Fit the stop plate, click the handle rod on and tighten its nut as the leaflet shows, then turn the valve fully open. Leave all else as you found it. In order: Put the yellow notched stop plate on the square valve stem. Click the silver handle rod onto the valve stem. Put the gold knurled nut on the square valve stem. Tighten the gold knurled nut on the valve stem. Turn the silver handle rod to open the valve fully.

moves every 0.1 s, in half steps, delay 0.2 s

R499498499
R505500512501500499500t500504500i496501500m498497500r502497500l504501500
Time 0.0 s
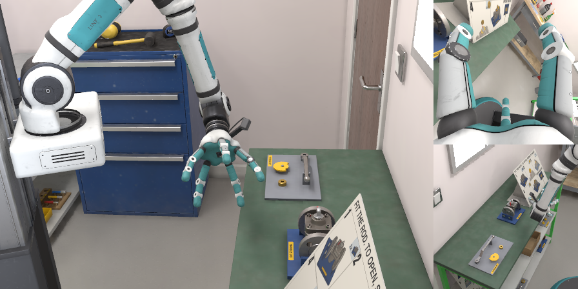C527 R497653503505539408402518502159t500410647i585472647m553573647r447573647l415472647e458534549

R516504533503502497500t500507500i493502500m496494500r504494500l507502500
R527506557508504491500t500510500i491503500m494492500r506492500l509503500
R536506573516508485500t500510500i491503500m494492500r506492500l509503500
R536506573523512480500t500508500i490503500m494492500r506492500l510503500
R530506562526514477500t500506500i490504500m494491500r506492500l510503500
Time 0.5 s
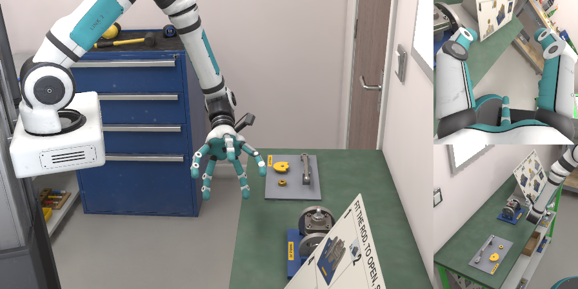C527 R501654510505541409402521504149t500417647i578474647m549567647r452567647l422474647e458535552

R527504554526514477500t500505500i490504500m494491500r506491500l510504500
R527502551526516477500t500506500i490503500m494491500r506491500l510504500
R527504551526518477500t500507500i490503500m493491500r506491500l510504500
R525504550524518479500t500507500i489503500m493491500r507491500l510503500
R525504550526518480500t500508500i489503500m493491500r507491500l511503500
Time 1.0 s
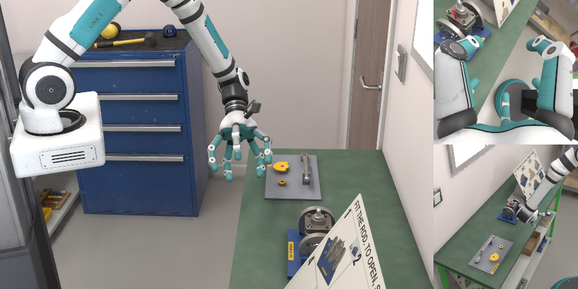C527 R510656530504562421411539526118t500430647i562480647m538552647r462552647l438480647e456534555

R525502550526520480500t500508500i489504500m493491500r507491500l511503500
R525502550525522482500t500509500i489504500m493491500r507491500l511504500
R525504550526522483500t500509500i489504500m493491500r507491500l511504500
R525506550526522483500t500509500i495502500m497495500r503496500l505502500
R527504548526522486500t500510500i495502500m497495500r503495500l505502500
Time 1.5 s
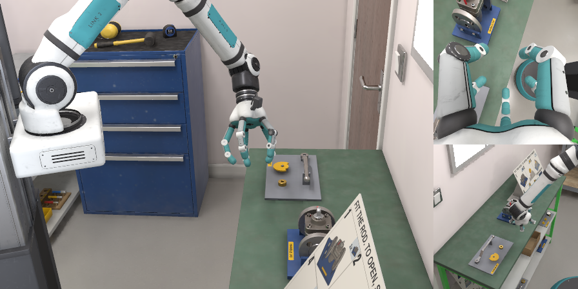C527 R518658546503577437427545551087t500443647i546485647m528539647r472539647l454485647e455533556

R527504548526524486500t500510500l504501500
R525504550526526486500t500506500
R524504548525526487500t500506500
R525504550525526490500t500504498i494501498m497496498r504495498l505502498
R525504550526526491500t500502500i499500500m500500499r500500499l500500499
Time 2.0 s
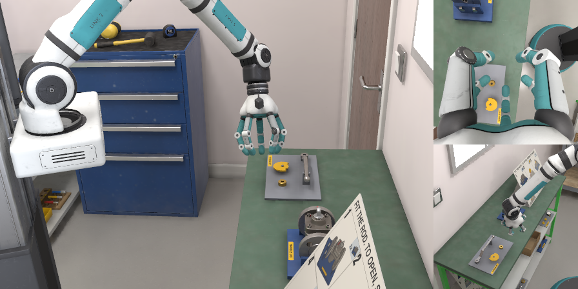C527 R525660561502590456448538576069t500456647i540488647m524533647r475533647l461487647e456534556

R525504550525526493500r500501500
R525504550525526493500m501502501l498499501
R525504550525528493500
R525506550525528496500
R527508554525528496500
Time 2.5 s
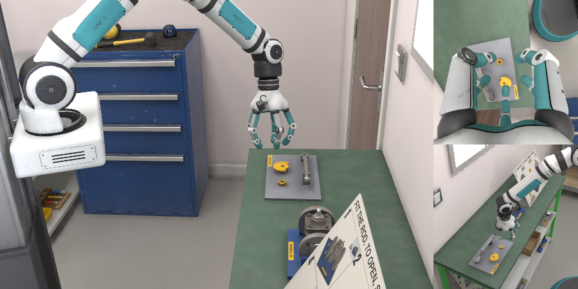C527 R533662576501598478472521594066t500459647i538488647m524533646r476533647l461488646e459537557

R530516556521526497500
R530522559520520499500
R525530552514514499500
R518534537508508500500
R508532521
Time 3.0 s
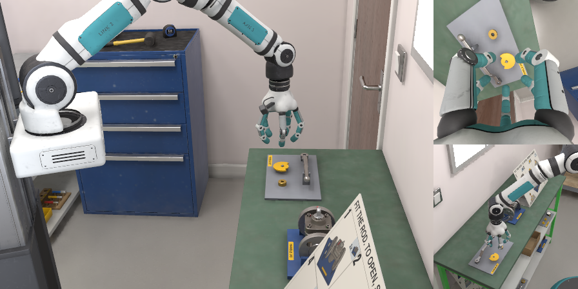C527 R541667592500600497495503600066t500459647i538488647m524533647r476533647l461487647e464545559

R502528504
R497518497
R498506496
hold
hold
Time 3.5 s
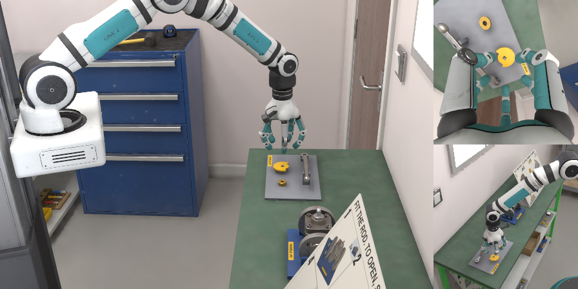C527 R543675597500600500498500600066t500459647i538488647m524533647r476533647l461487647e468552562

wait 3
R497496497
hold
R498496496
hold
hold
R497502497
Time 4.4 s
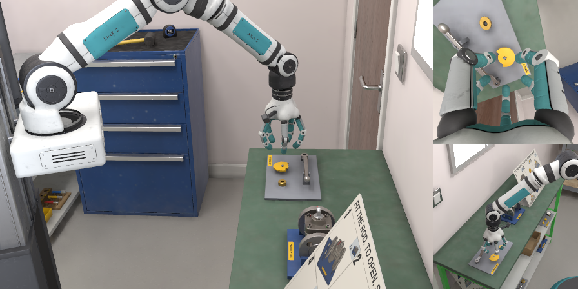C527 R543674596500600500497500600066t500459647i538488647m524533647r476533647l461487647e468552562

R497522497
R496544499
R497556500
R499556499
R500548497
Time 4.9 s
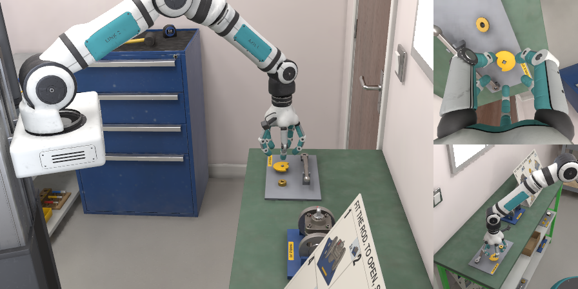C527 R542681596500600499497500600066t500459647i538488647m524533647r476533647l461487647e469554562

R498536496
R497526497
R499520499
R499510499
hold
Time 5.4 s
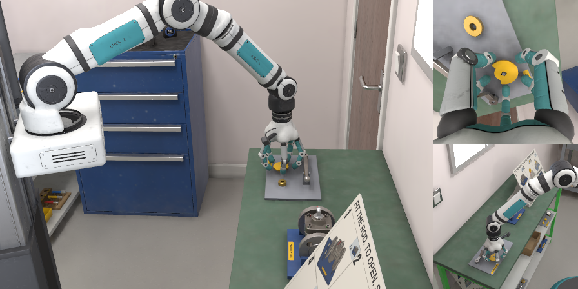C527 R542692596500600499497501600066t500459647i538488647m524533647r476533647l461487647e472562564

Rl499500500
Rt500503500i498501500m499498500r501498500l502501500
Rt500506500i494502500m497495500r503496500l505502500
Rt500506500r503496500
Rt500506500i494502500m497496500r503496500l505502500
Rt500501500i494502500m497496500r500499500l505502500
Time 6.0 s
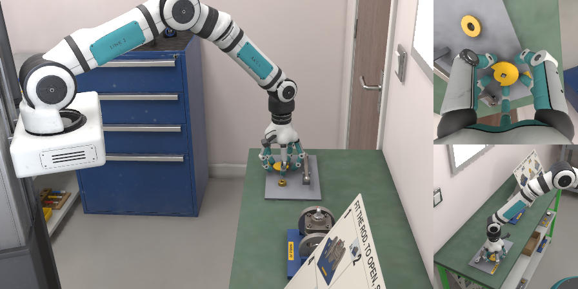C527 R542694596500600500497500600060t500463647i535489647m522530647r478531647l464489647e473563564

Ri494502500m497496500l505501500
Rt500500499i494502500m497496500l505501500
Ri499500499m496495499l505501499
Rt500502499i497501498m499499499r501499499l501500499
Rt500506499i493503497m497495498r505495498l505502498
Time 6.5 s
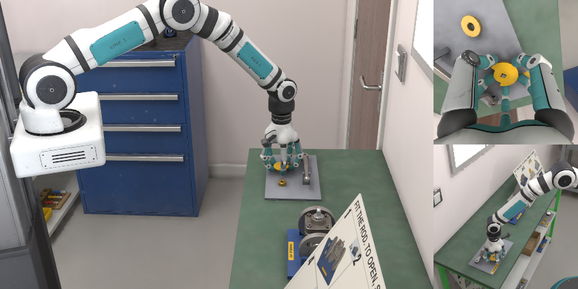C527 R542694597500600500497500600055t500463647i529490647m518525647r477530647l471490647e473563564

Rt500509498i488504496m494491496r507491497l510504496
Rt500511496i485505494m492488494r509488495l513505494
hold
Rl512504495
R500496497t500509497m492490495
R500482497
R499466499
R500460500
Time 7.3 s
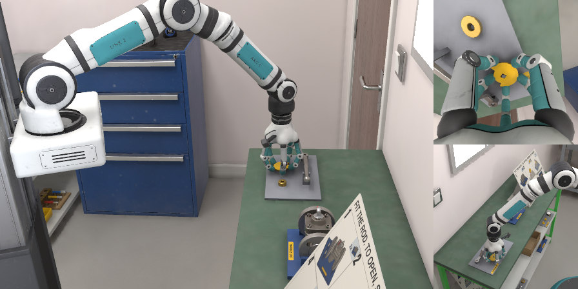C527 R542694596500600500497500600052t500466647i528491647m518524647r479530647l472491646e473563564

R499464499
R497470497
R498476496
R500486497
hold
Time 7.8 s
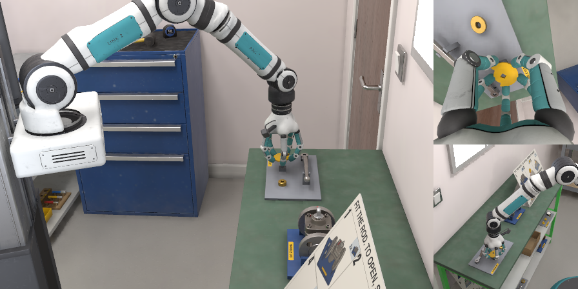C527 R542685597500600500497500600052t500466647i528491647m518525646r479530647l472491646e470558563

hold
hold
R498480482
R501460463m491490495r507488496
R503444446500496500500
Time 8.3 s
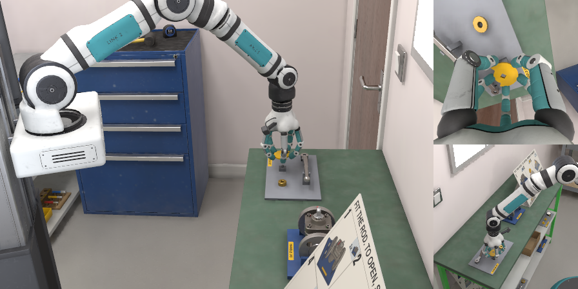C527 R542684596500600500497500600052t500466647i528491647m518525647r479530647l472491646e470557563

R502436432500490500500
R503434422500482500500
R505438416500476500500
R504446412500470500500
R505452408499468501500
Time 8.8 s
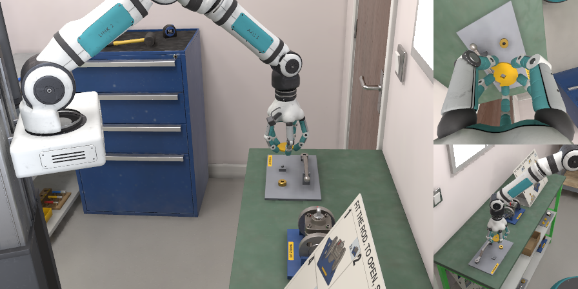C527 R544668579500600500487500599052t500466647i527491647m517525646r478530647l471491646e466545554

R506460403499466501500i488505495r509488495l512505495
R505468402500466500500
R505474399500466500500
R506480398500466500500
R507486396500466500500
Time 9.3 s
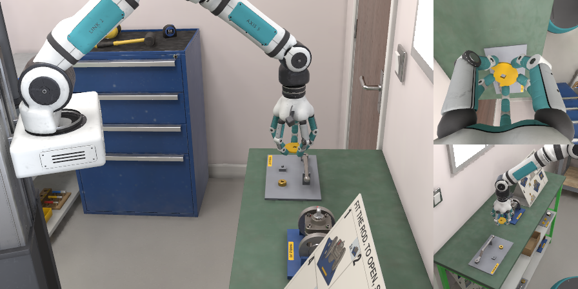C527 R545657553500600500457500590052t500466647i528492647m517525647r478530647l471491646e463536541

R506490398499466501500
R506492398499466501500
R504492396499468499500
R503492398499470499500
R505492402500472500500i487503495m492489495l512506495
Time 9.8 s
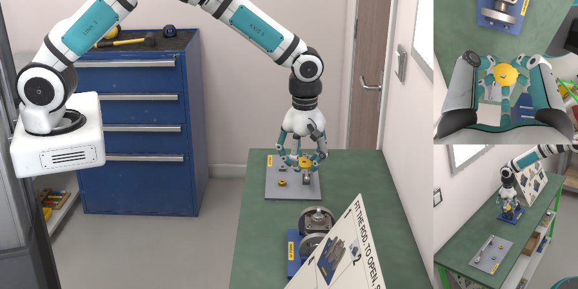C527 R548654525499600500430499572052t500466647i528492647m517525647r478530647l471491646e463535529

R505494411500478500500
R504494423499486499500
R502496440499492499500
R500502455
R500508470
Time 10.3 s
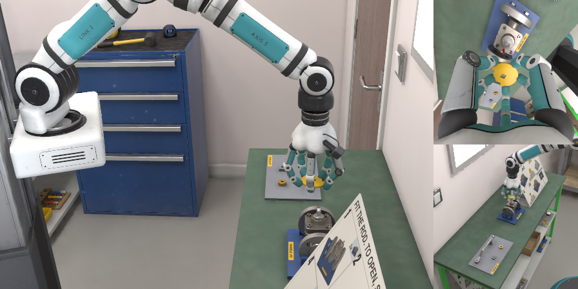C527 R550653501500600500417500556052t500466647i527491647m518525647r478530647l471491646e463537518

R498512485
R498508493
R499502499
hold
hold
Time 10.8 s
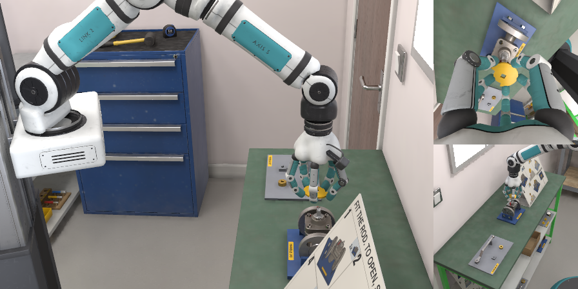C527 R550655495500600500417500556052t500466647i527491647m518525647r478530647l471491646e465539514

Ri488505495
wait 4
R499498501
hold
hold
hold
R499512489
R500526479500498500500
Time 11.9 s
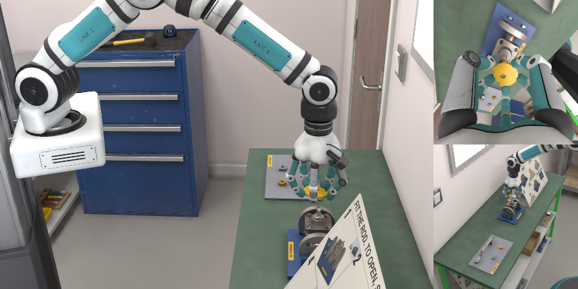C527 R550656495500600500417500556052t500466647i528491647m518525647r478530647l471491646e465539514

R502532480
R501530487
R500524494
R499518499
R497516500
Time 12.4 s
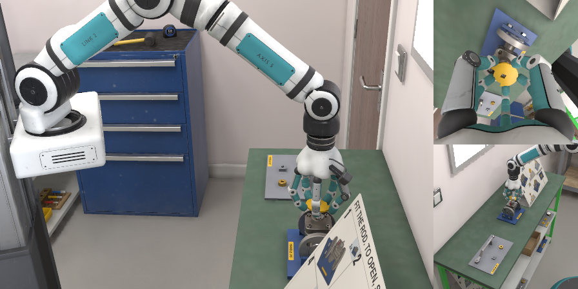C527 R551662492500600500416500555052t500466647i528491647m518525647r478530647l471491646e468544512

R497516500
R497518500
R499516501
R499508501
hold
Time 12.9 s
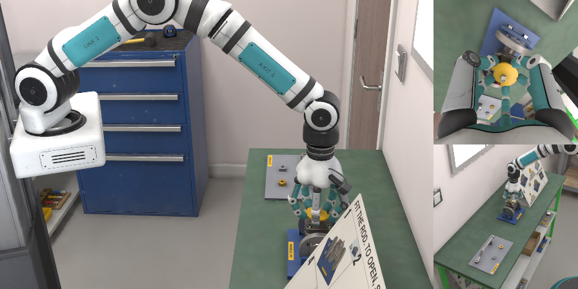C527 R551668491500600500416500555052t500466647i528491647m518525647r478530647l471491646e470547511

hold
Rt500504499i494502498m495495498r504494498l507502498
Rt500499500i499500500m500499500r500499500l501500500
Ri501500500m500501500r500501500l499500500
Rr500501500
Rt500499500m500501500r499501500l499500500
Ri501500500l499500500
Rt500495500i505498500m503504500r497503500l495498500
